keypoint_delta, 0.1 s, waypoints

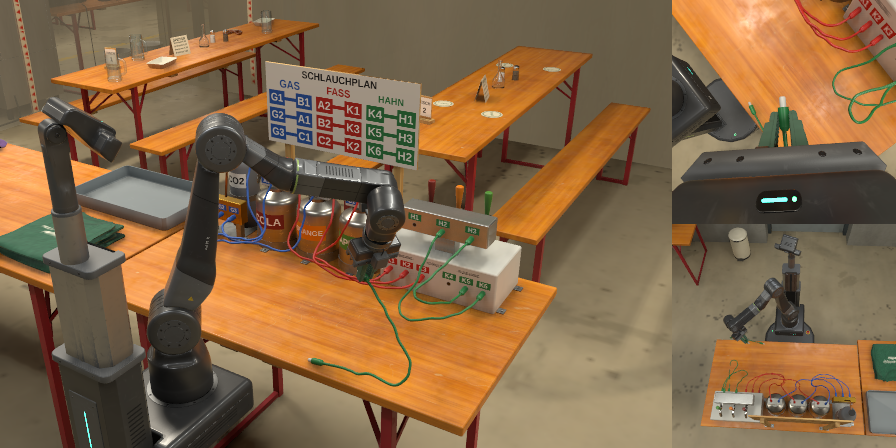R 62 857 1514, -18 91 38, 90 0 43, 14. Base. Camera 1099, 0 43 90, 100 1 0

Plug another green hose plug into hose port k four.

R560520545551500524529500496 B500500500
